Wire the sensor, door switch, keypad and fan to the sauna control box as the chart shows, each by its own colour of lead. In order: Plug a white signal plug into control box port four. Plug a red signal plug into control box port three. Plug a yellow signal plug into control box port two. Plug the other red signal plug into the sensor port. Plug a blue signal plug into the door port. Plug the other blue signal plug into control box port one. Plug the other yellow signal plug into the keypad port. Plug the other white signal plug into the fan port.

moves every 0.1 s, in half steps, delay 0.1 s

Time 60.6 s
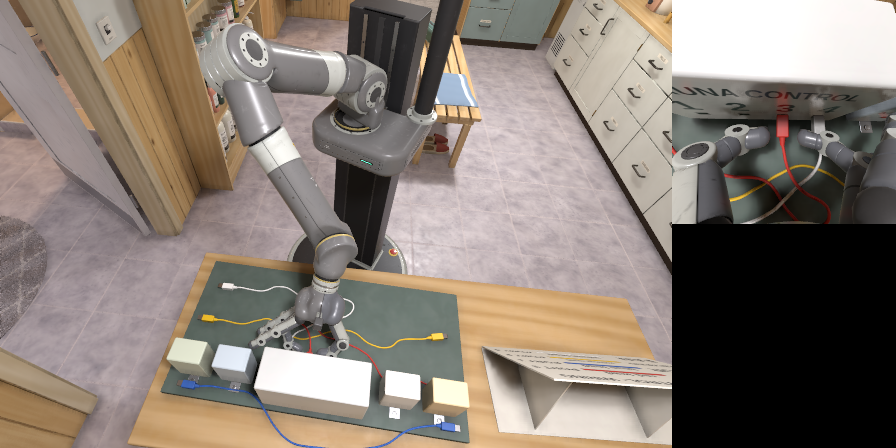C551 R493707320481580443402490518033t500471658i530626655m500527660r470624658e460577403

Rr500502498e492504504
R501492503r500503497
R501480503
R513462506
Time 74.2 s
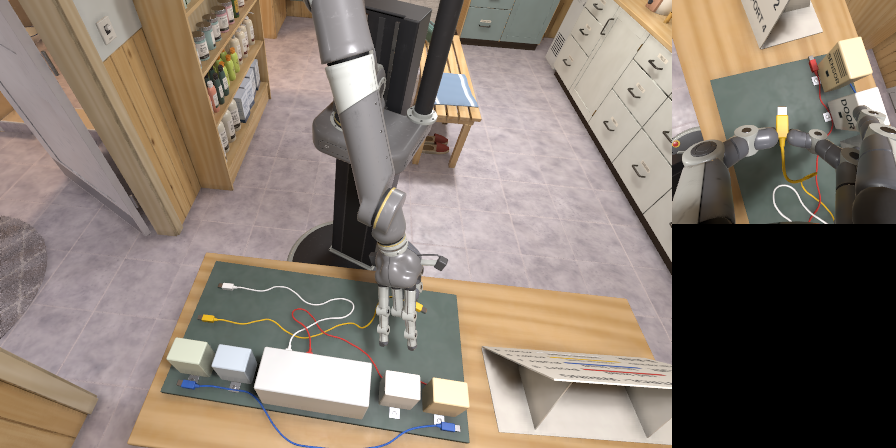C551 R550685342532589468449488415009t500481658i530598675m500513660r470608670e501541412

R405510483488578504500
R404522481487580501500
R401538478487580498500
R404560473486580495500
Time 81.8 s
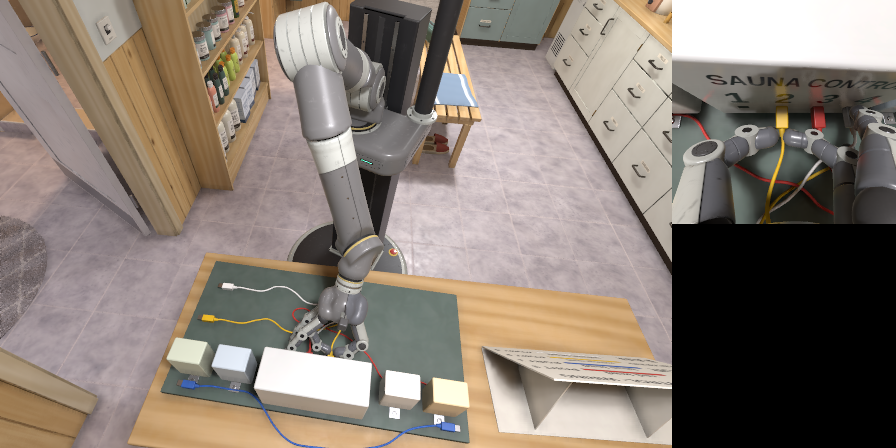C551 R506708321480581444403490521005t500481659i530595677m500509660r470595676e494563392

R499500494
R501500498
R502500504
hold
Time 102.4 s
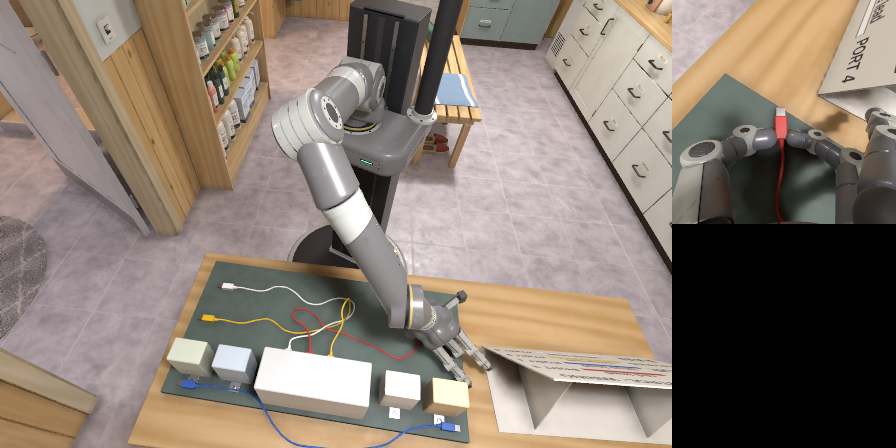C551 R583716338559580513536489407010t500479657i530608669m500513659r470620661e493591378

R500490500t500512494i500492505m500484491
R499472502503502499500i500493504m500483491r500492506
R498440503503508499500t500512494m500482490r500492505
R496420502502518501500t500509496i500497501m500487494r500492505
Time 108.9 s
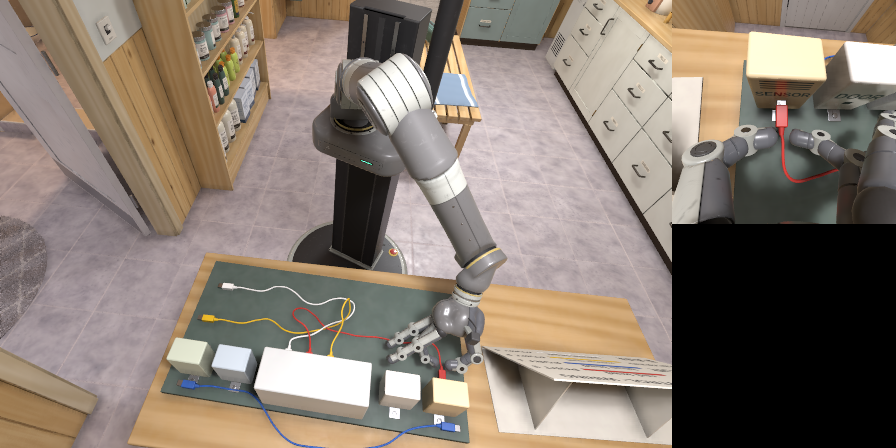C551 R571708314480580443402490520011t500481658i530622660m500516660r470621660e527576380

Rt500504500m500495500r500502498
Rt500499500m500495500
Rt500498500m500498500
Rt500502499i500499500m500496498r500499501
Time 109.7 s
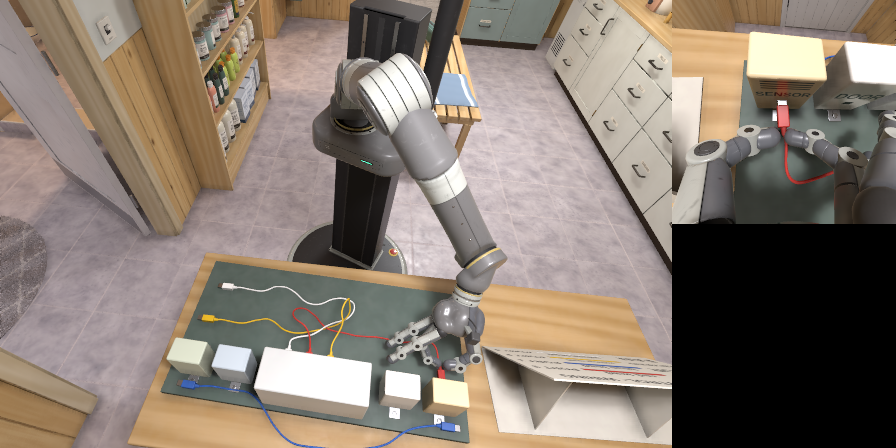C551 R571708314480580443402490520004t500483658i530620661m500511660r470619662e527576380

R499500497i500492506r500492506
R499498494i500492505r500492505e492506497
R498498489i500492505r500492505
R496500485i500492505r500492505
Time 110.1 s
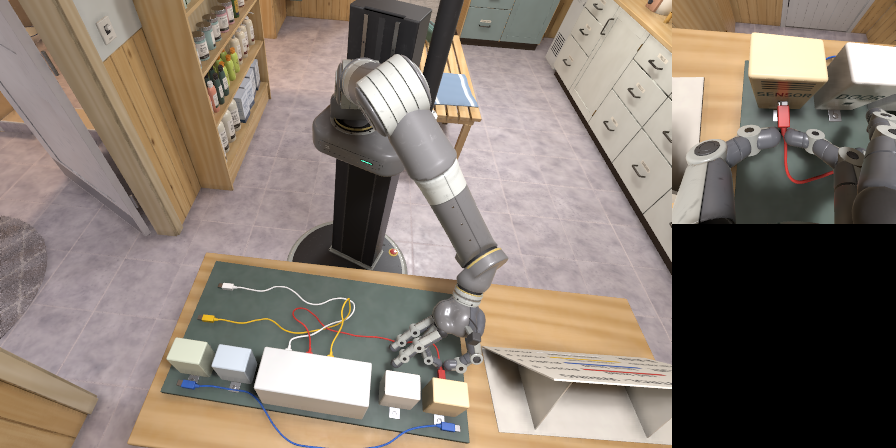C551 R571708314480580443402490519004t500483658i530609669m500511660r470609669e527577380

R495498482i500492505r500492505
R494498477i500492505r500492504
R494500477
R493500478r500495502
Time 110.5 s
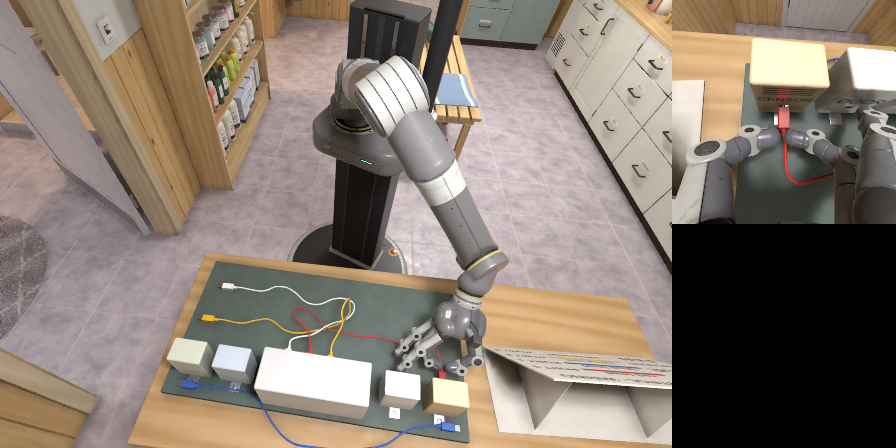C551 R571708312481580443402490519004t500483658i530600674m500511660r470599674e527577379

R494500484
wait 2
R495500489r500498501
R497500493
R500500500
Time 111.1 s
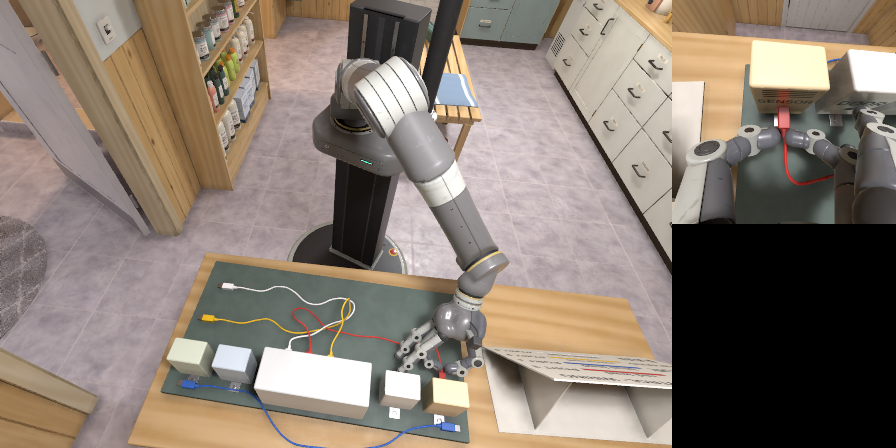C551 R571708312481580443402490519004t500483658i530598676m500511659r470596676e526577379

R501500503
R501500503
R501500503t500505497m500494497
Ri500501499m500495498r500502499
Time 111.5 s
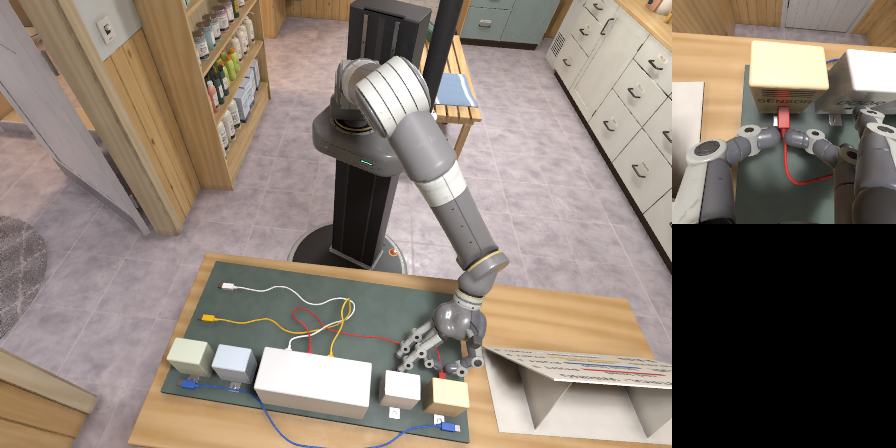C551 R571707312480580443402490520004t500483659i530598676m500510660r470595676e527577379

Ri500502499r500503499
Ri500501499
Rr500501500
Rt500502499i500499500m500497499r500499500
R501500503t500499500m500499500
Rt500498500m500501500r500499500
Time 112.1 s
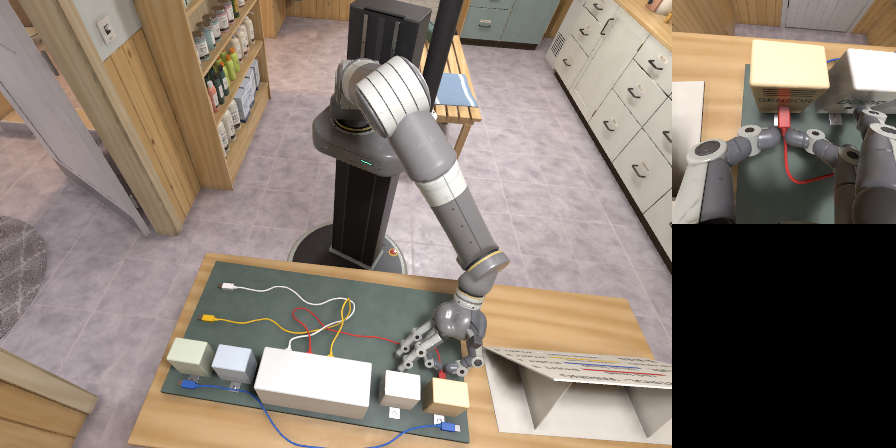C551 R571707312480580443402490520004t500484658i530598675m500511661r470597675e527577379

Rt500496500m500503499
Rt500495500m500505499
Rt500491500i500510495m500511500r500511495
Rt500489501i500518489m500514500r500519489
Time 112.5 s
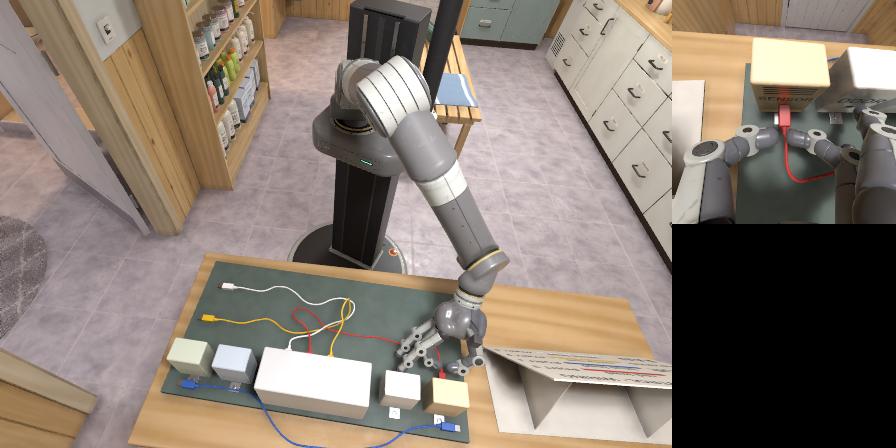C551 R571708313480580443402490520009t500481658i530598675m500513660r470596675e527577380

Rt500492500i500518489r500519488
Ri500514489r500515489
Ri500510492r500511491
Rr500508494
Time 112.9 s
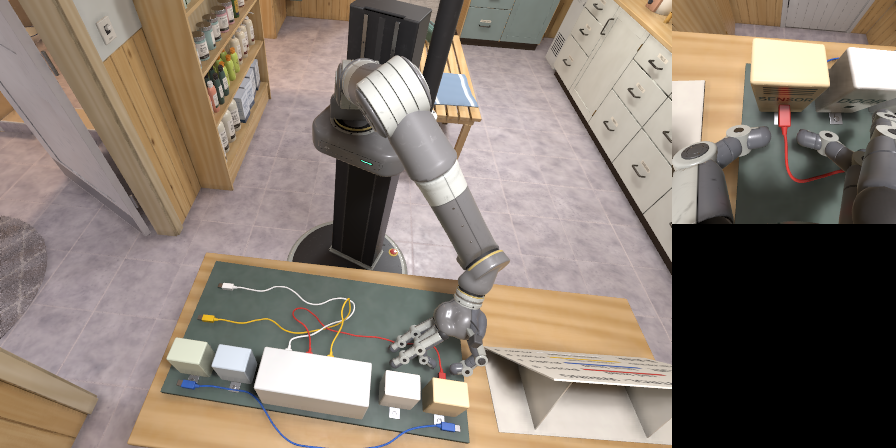C551 R571708313480580443402490520032t500472658i530619662m500526660r470616664e527577380

Ri500503497r500505496
Ri500505496
R499500502
R501498503r500503497
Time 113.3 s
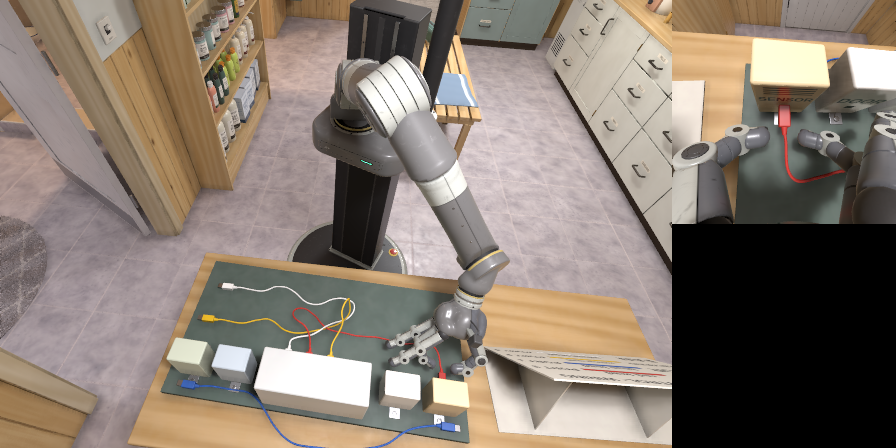C551 R571708313480580443402490520033t500470658i530619662m500527660r470623659e527577380

R501498503i500505496
R501492503
R501480503i500502498
R495460511
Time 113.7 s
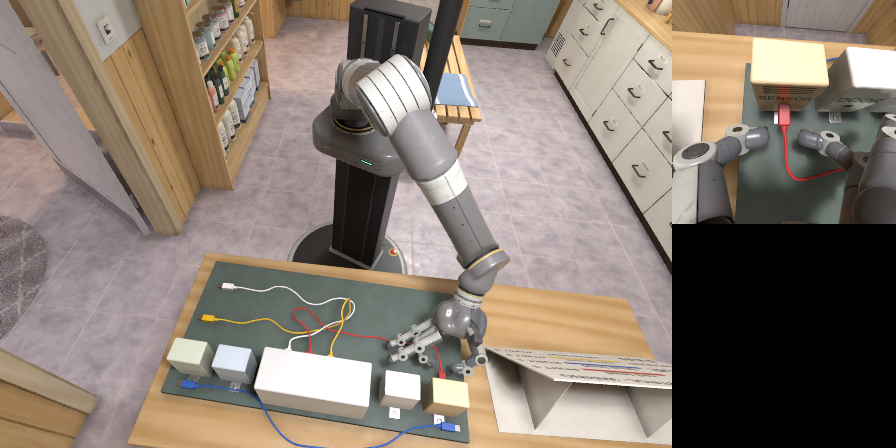C551 R571707313480580443402490520033t500470658i530624657m500527660r470622659e527576380

R488436528503500499500
R458428537502496497500e449428543
R411440534502490494500e409426552
R377456525502484489500e406422567
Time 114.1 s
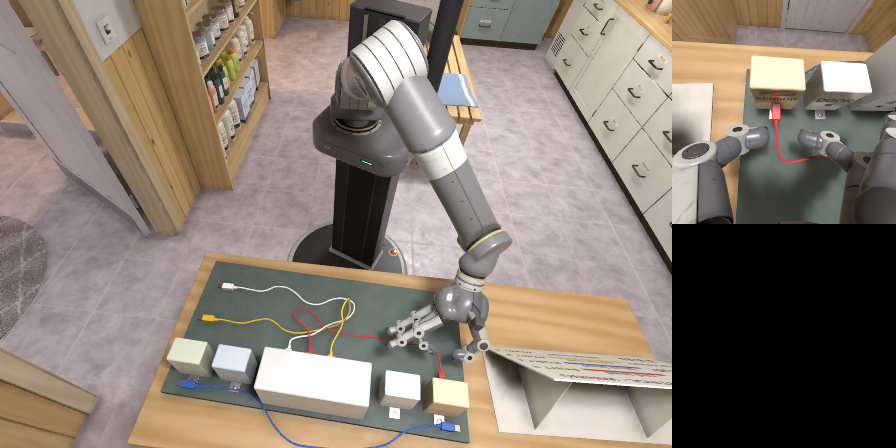C551 R568695318482580443402491518033t500470658i530625657m500527660r470622659e522564386

R366464519502482487500e435414584
R367468518503484488500e445428584
R367474513504486491500e446448572
R366482505505488489500e445466559
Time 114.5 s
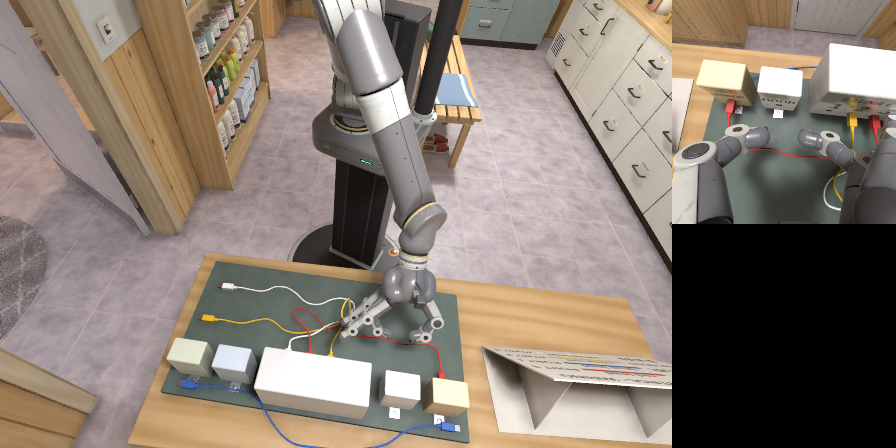C551 R541686323495582443400499506033t500471658i530625657m500527660r470623659e505548403

R369486500507490490500e440482549
R380488498510492492500e445492538
R397492495509494494500e467496523
R415494493508496496500
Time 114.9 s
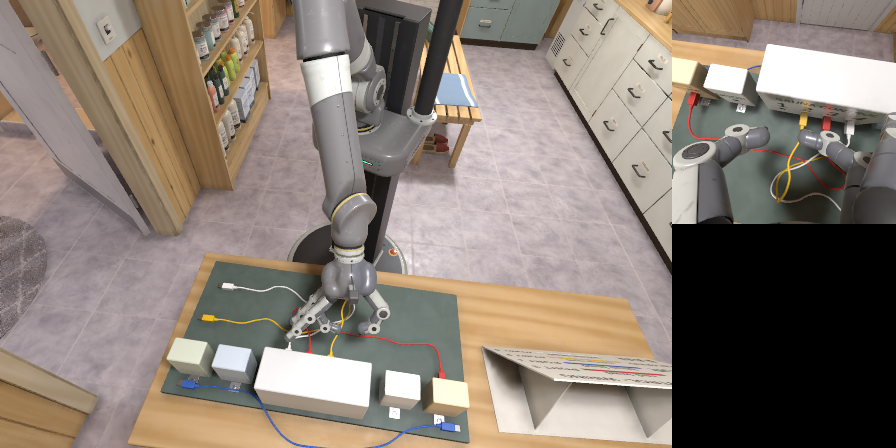C551 R513683324506585447400505498033t500471658i530625657m500527660r470623659e493543414

R422496493509498497500
R416494491509500497500
R401496488512500496500
R388498484518500498500
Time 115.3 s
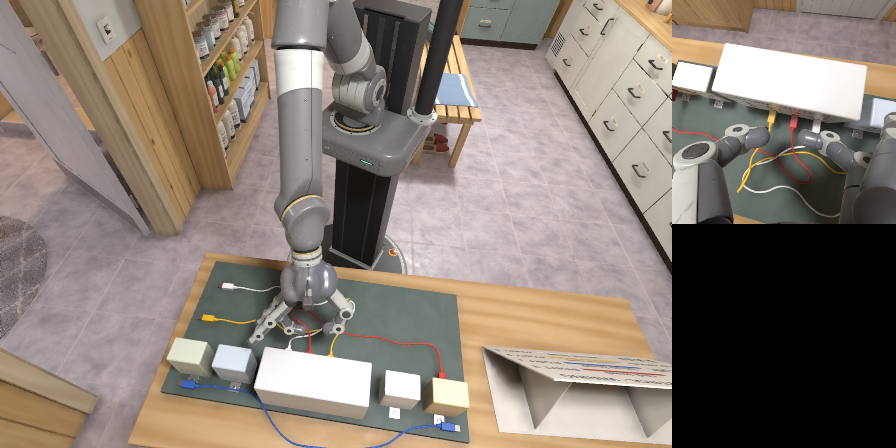C551 R494682323510588453400509497033t500471658i530625657m500527660r470623659e491543415

R377500481523502499500
R373502476526506501500
R373506473529508503500
R384508471529508503500
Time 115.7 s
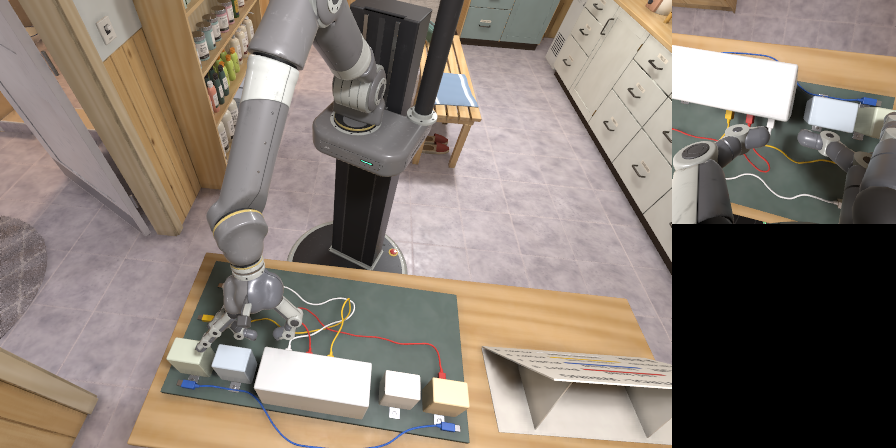C551 R468682319510594467401511500033t500471658i530625657m500527660r470623659e491549407

R398512469529508503500
R411516468528510505500
R422518469524508507500
R434518472520508506500
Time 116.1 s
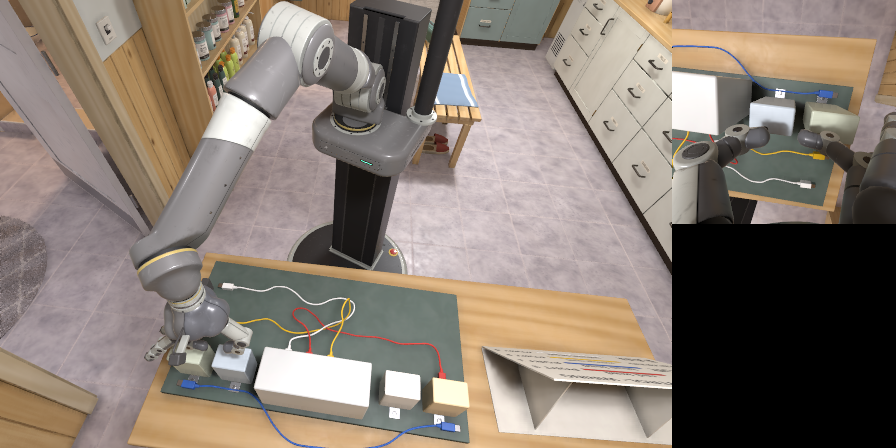C551 R444684313507599488401508509033t500471658i530625657m500527660r470623659e487567392

R446516475518508505500
R456514479517508504500
R462514481514506505500
R465514483514504505500
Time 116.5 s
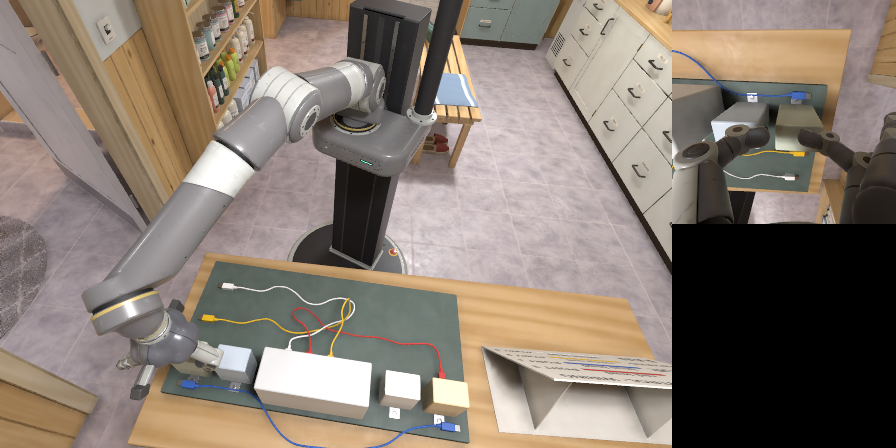C551 R431688308504600503401503516033t500471658i530625657m500527660r470623659e482587383

R476520489509504504500
R490530493
R497522498
R497510501
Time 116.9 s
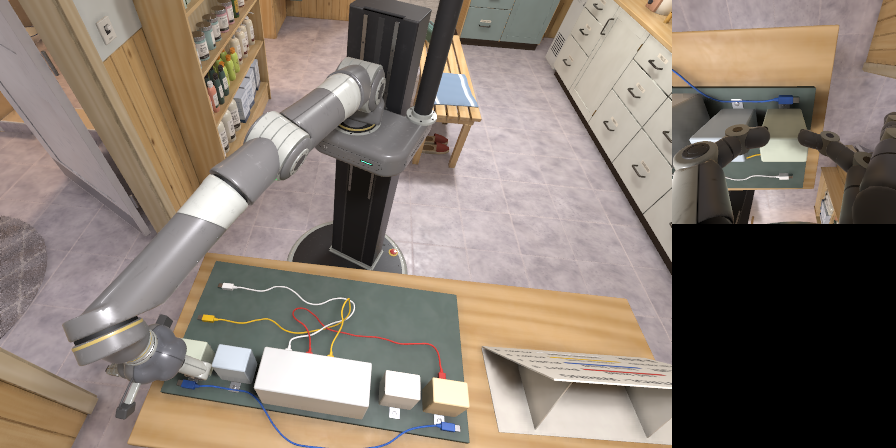C551 R426692306502599510402500519033t500471658i530625657m500527660r470623659e478605380

hold
hold
R499510497498498499500
R499526497
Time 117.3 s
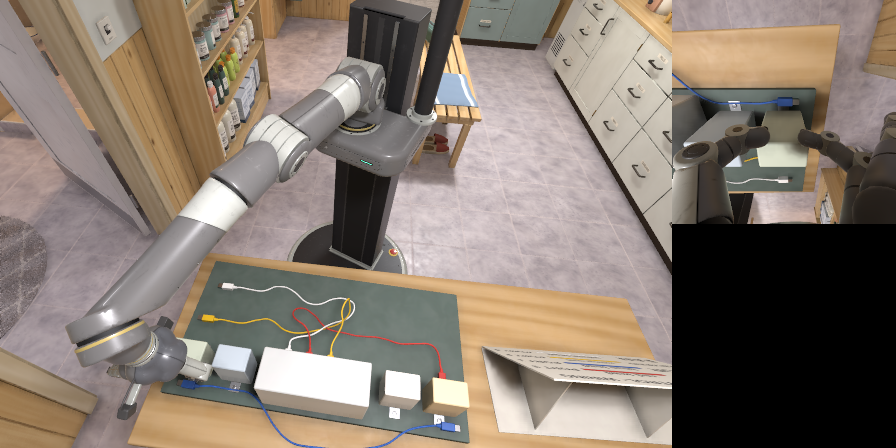C551 R426694306502599510402500519033t500471658i530625657m500527660r470623659e477606380

R495550497497496501500
R495564494494494501500
R496570495494494501500
R496566495494496501500
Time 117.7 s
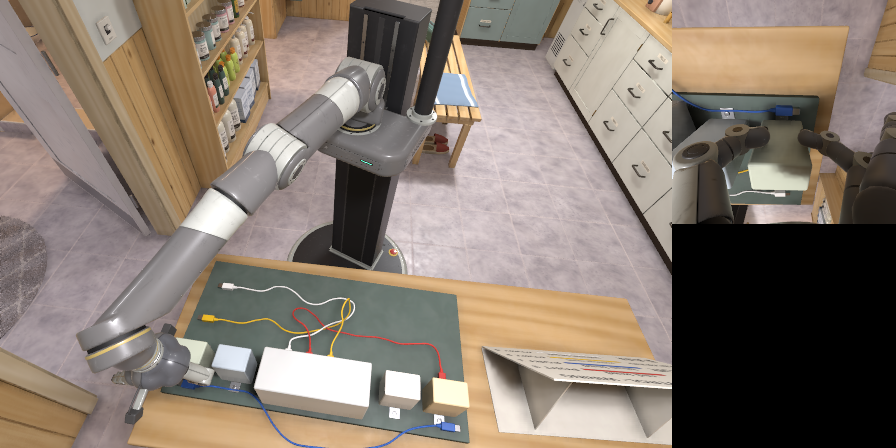C551 R425703305501600508401500515033t500471658i530625657m500527660r470623659e476611380

R498550496
R499528497
R498512499497500501500
hold
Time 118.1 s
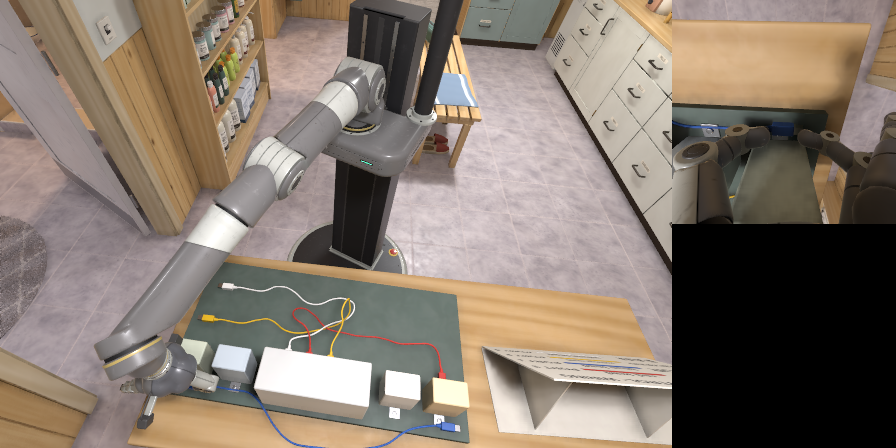C551 R425714304501600506401500513033t500471658i530625657m500527660r470623659e475618380

hold
hold
Rt500505500m500495501r500502498
hold
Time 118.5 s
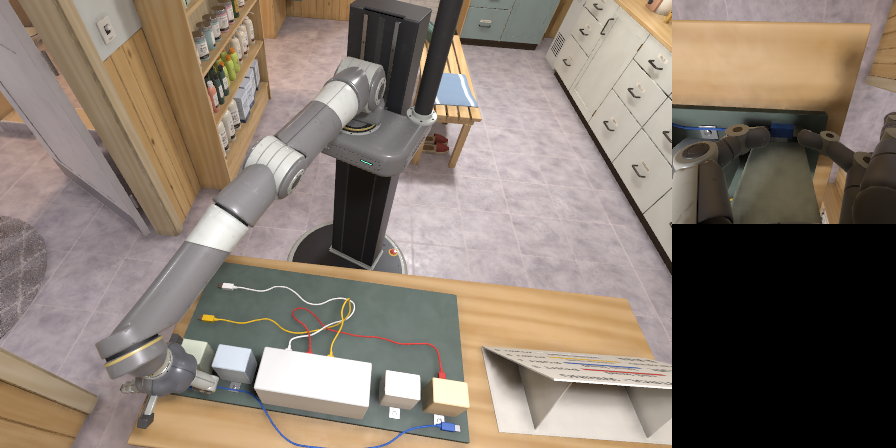C551 R424715304501600505401500513033t500471658i530625657m500527660r470623659e475617380

Rm500495500
Rt500500499m500495500
R500502500t500498500m500495500
Rm500495500
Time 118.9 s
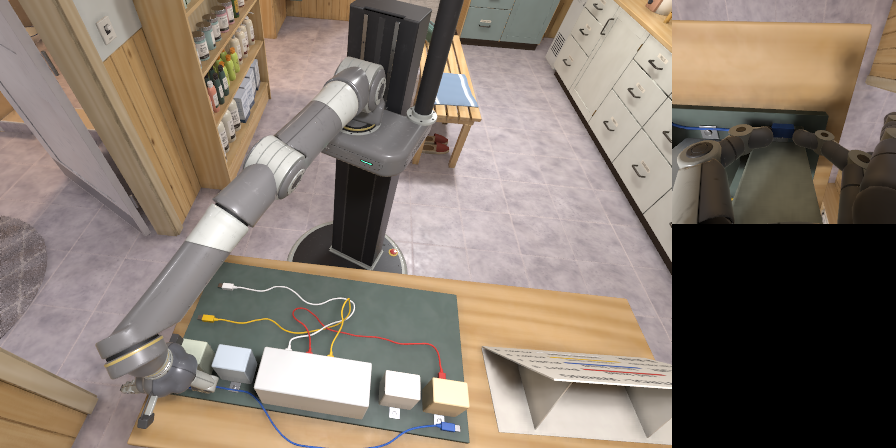C551 R425715304501600505401500513023t500474658i530625657m500520660r470622660e475617380

Rt500501499i500499501m500498499
Rt500505498i500495504m500494497r500500499
Rt500508497i500493506m500489494r500496503
Ri500493506m500487493r500493505
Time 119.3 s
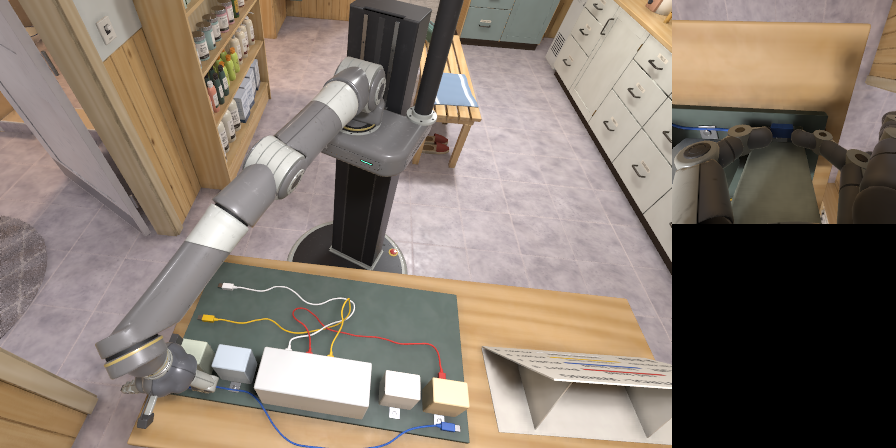C551 R424715304501600505401500513022t500474658i530622659m500519660r470619662e475617380

Rt500509496i500492506m500486493r500494505
Ri500492506r500496503
Ri500492506
Ri500492505r500498501
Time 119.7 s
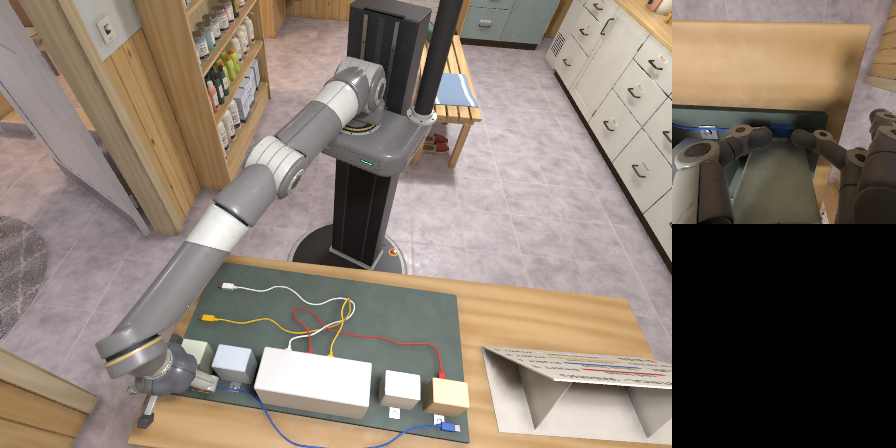C551 R424715304501600505401500513022t500474658i530613666m500519660r470610669e475617380

Ri500492505
R500494500i500493504
R500480500i500492504r500496502
R501454498r500495503
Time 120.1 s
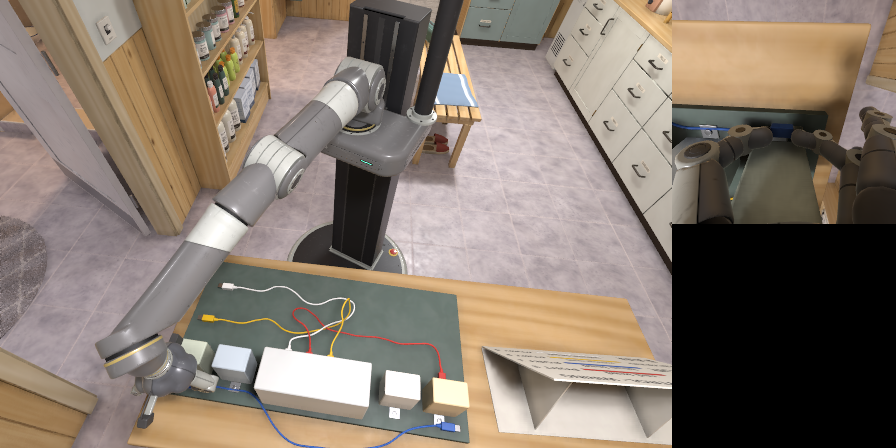C551 R425714304501600505401500513022t500474658i530604672m500519660r470608670e475617380

R500426500i500494503r500495503
R498408499i500495502r500495503
R500404500
R508402498500500500500
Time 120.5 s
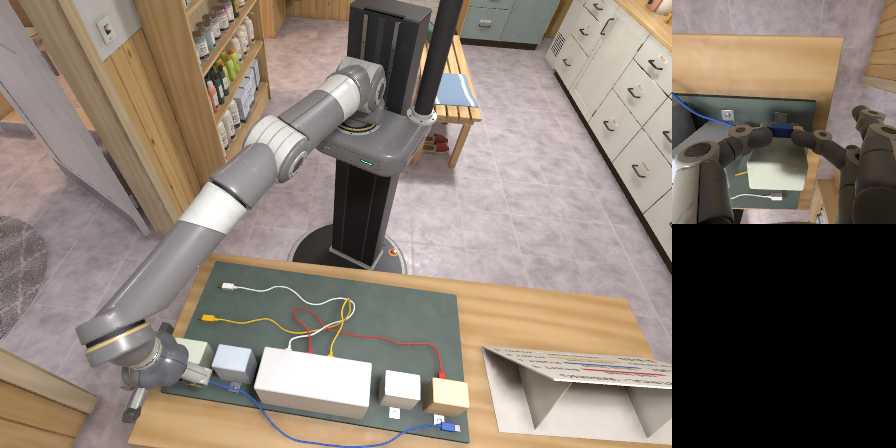C551 R424697304501600504401500513022t500474658i530596676m500519660r470602674e477606381

R521398497496500499500
R540404501491498499500
R562416501487496498500e556382521
R575426500484494499500e563386529
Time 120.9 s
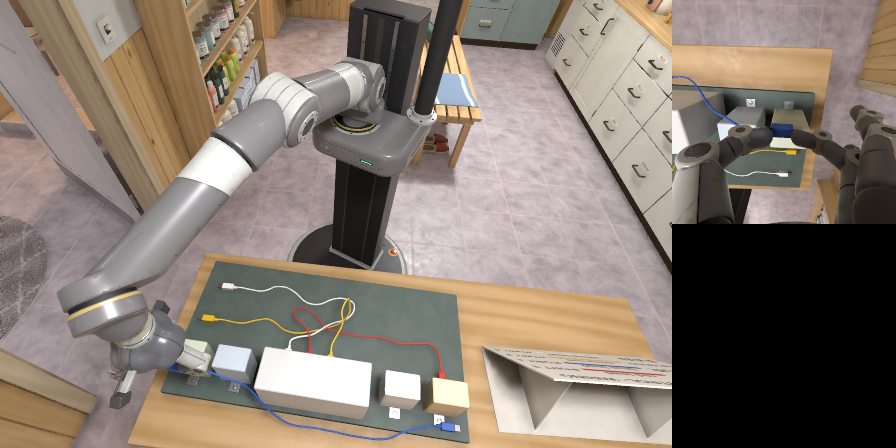C551 R431676303501600499401501512022t500474658i530595676m500519660r470601674e482587383

R585424500481494496500e558388542
R595418500477494494500
R602412500476494496500
R607410500476494496500
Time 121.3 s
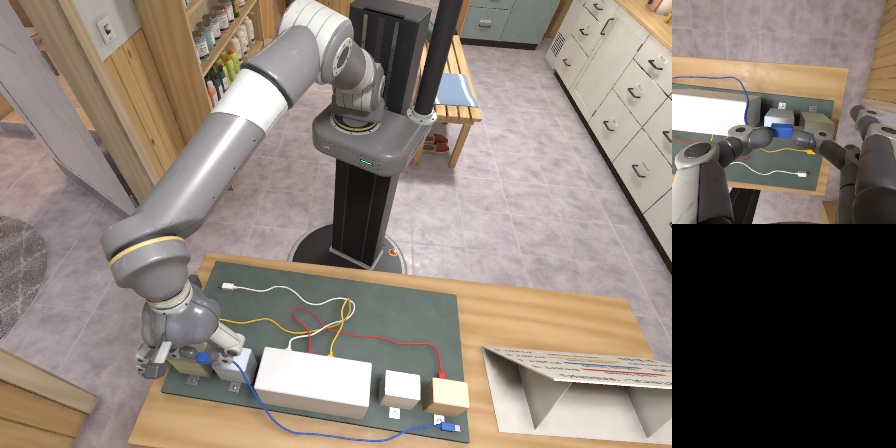C551 R450659303504598482400505507022t500474658i530595676m500519660r470600674e495562393

R609412497476494496500
R607414496477494494500
R608414494478496493500
R609414492478496493500
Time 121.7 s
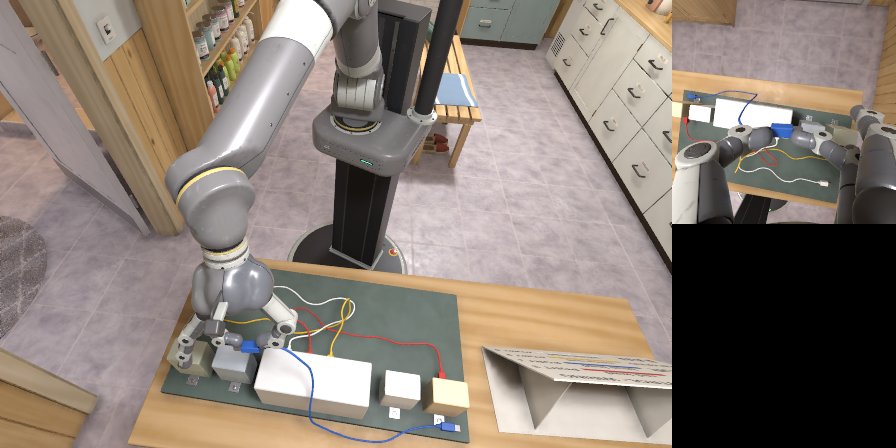C551 R474640301507593465400509502022t500474658i530595676m500519660r470600674e507543408

R609416492479496495500
R612418489482496495500
R613420488483496493500
R611422486482496495500
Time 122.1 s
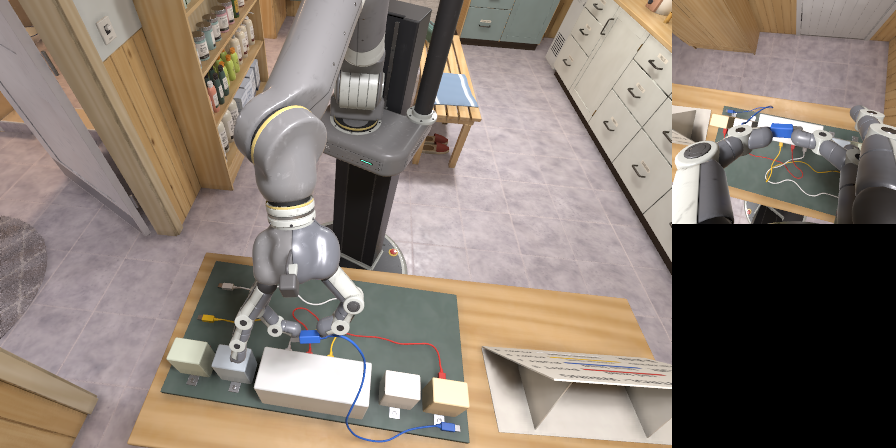C551 R499621299512586451401512498022t500474658i530595676m500519660r470600674e515533423

R614420486482496495500
R616420487483496496500
R612422485483498496500
R611422484483498496500
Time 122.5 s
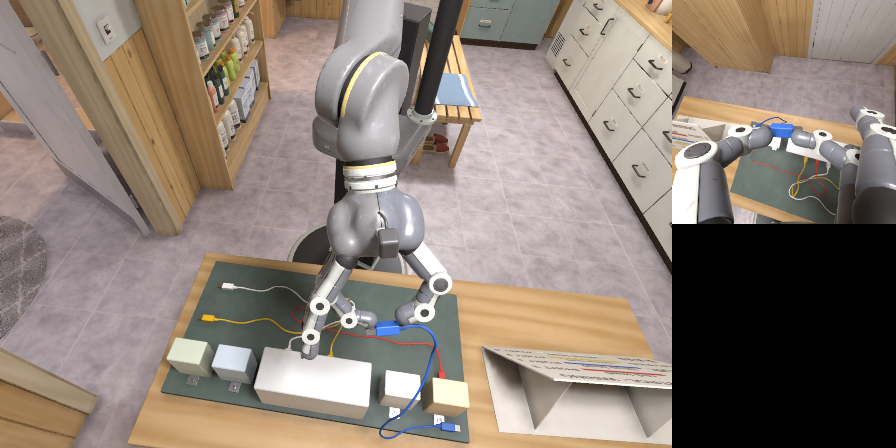C551 R524603295516579441401515493022t500474658i530595676m500519660r470600674e521529432

R601416487483498496500
R587412489483500496500
R566408492485500497500
R547406496488500497500
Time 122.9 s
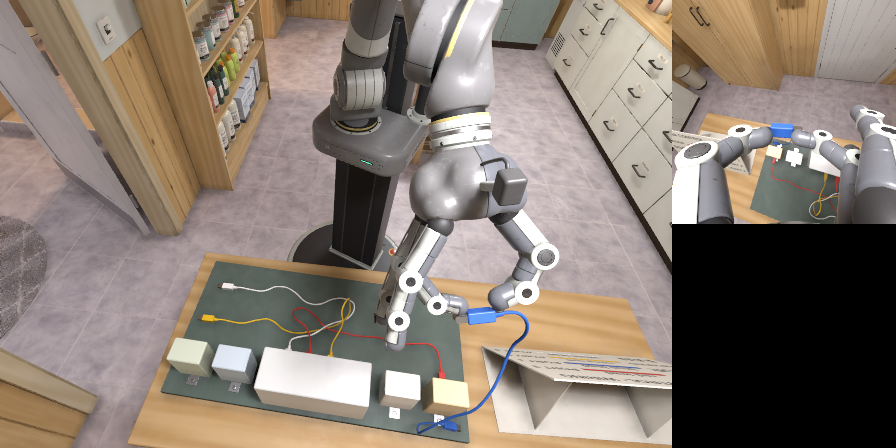C551 R545584292518571432402516491022t500474658i530595676m500519660r470600674e525527437

R527408496488500497500
R513410499489500498500
R506410499489500498500
R503412499491500499500
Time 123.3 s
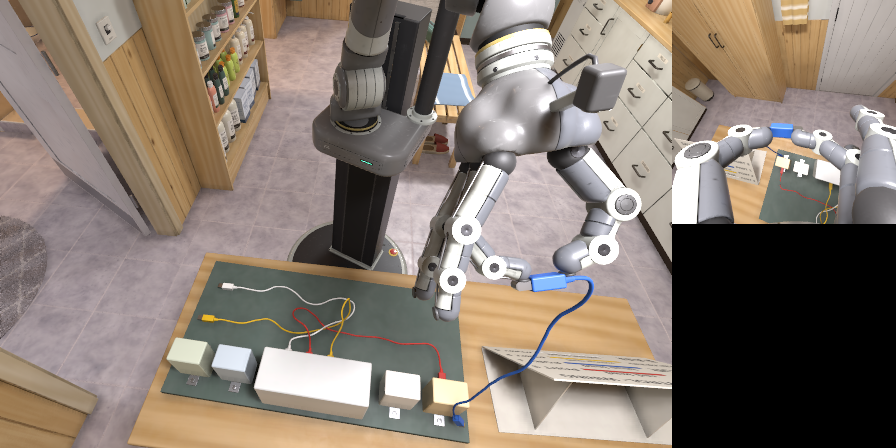C551 R551564292519565426402517490022t500474658i530595676m500519660r470600674e526526441

R500414500490500500500
R499414502490502500500
R501414523499502502500
R509414550511500502500
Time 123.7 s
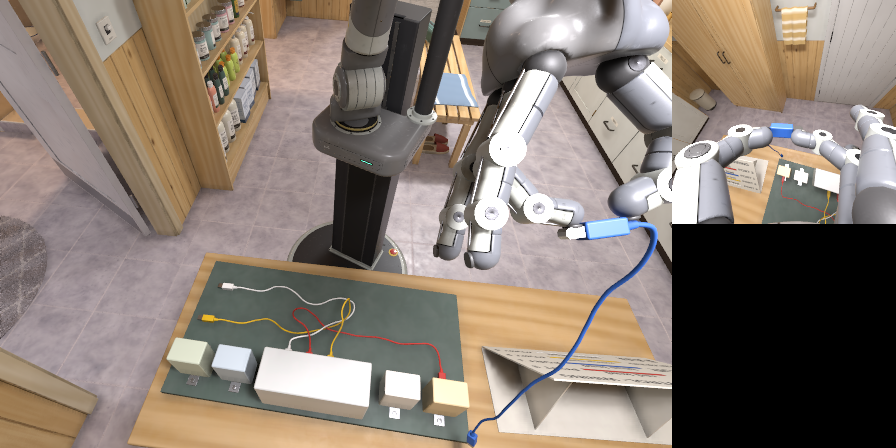C551 R551545292518560422402516490022t500474658i530595676m500519660r470600674e526526442

R512436567515500503500
R514470572517500504500
R512492571517500504500
R513496570517500504500
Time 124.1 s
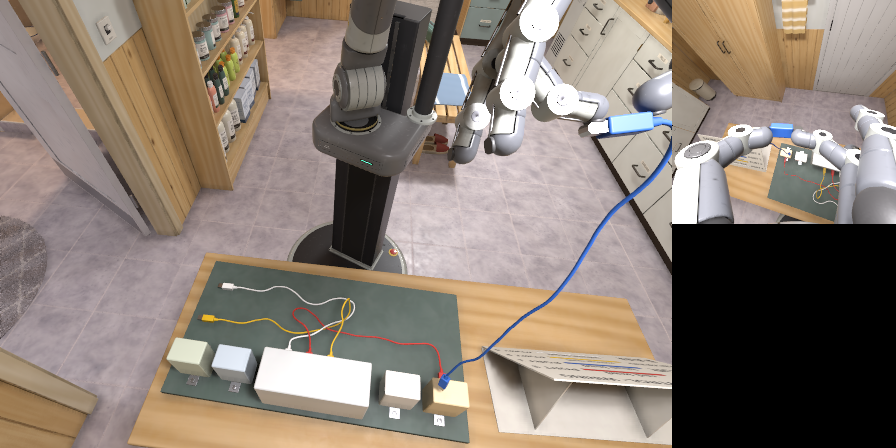C551 R553534307516568429401515492022t500474658i530595676m500519660r470600674e526525445

R513496570518500505500
R512496571518502505500
R513506570518502505500
R515516571518502505500
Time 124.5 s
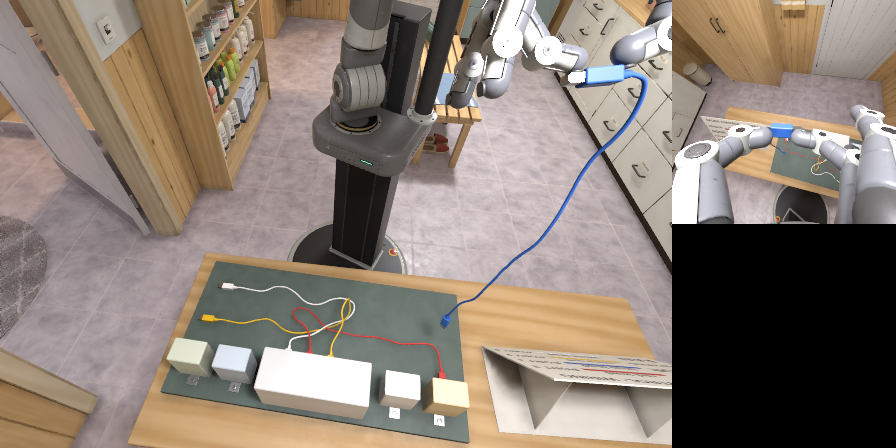C551 R556533322513576437401513495022t500474658i530595676m500519660r470600674e525524451

R515530571518502505500
R513544570517504507500
R512552571517504507500
R514552572518504505500
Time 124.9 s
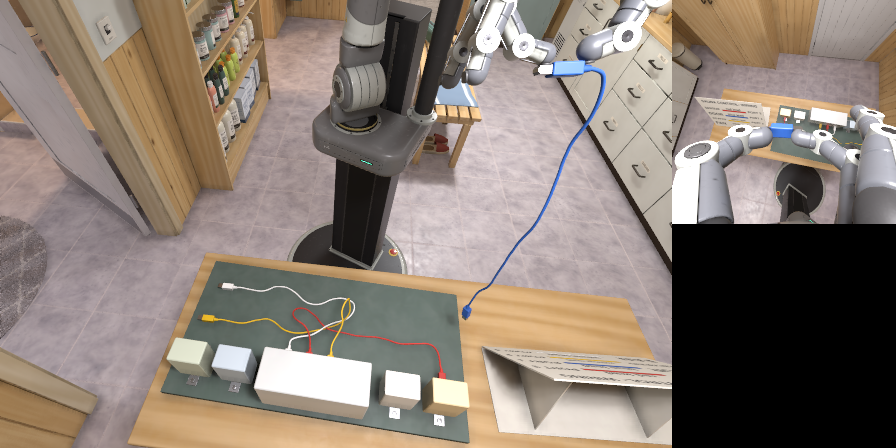C551 R559540337508584446400509499022t500474658i530595676m500519660r470600674e523523459

R513550570517506504500
R513550570517506504500
R513552570517506504500
R511550568515506506500
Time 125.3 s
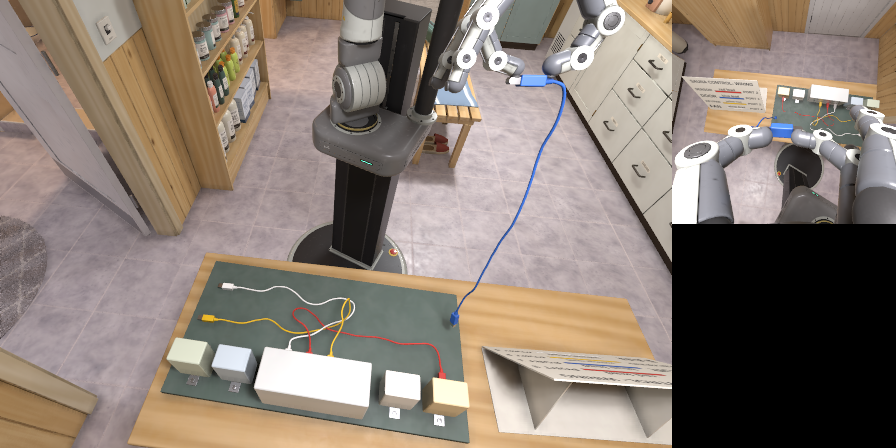C551 R562552353504589456400506504022t500474658i530595676m500519660r470600674e520522467

R509550550511506505500
R504552522504508505500
R501548503501508506500e493500500
R501542498499508504500
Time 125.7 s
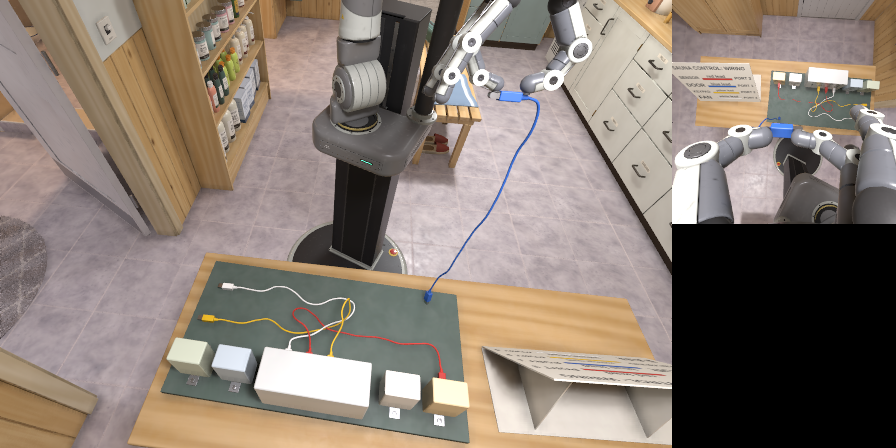C551 R563563362498592460400502510022t500474658i530595676m500519660r470600674e517523473

R501528498
R499510502499502502500
hold
hold
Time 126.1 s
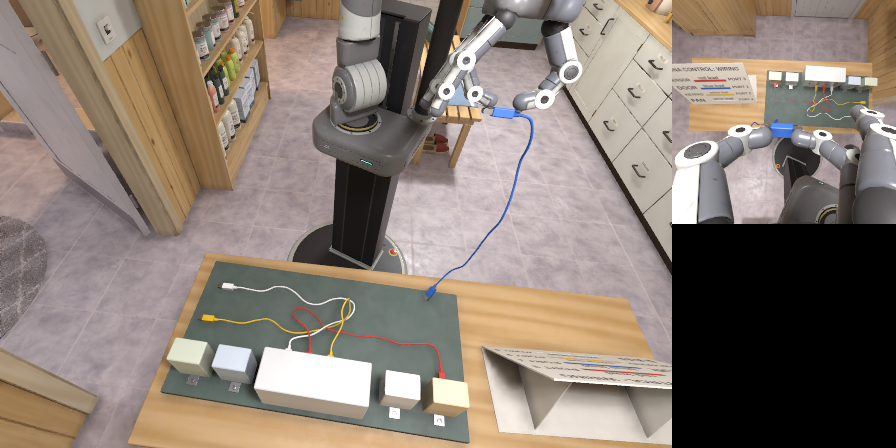C551 R563568362495591460401500513022t500474658i530595676m500519660r470600674e517523473

hold
hold
R500500500
hold
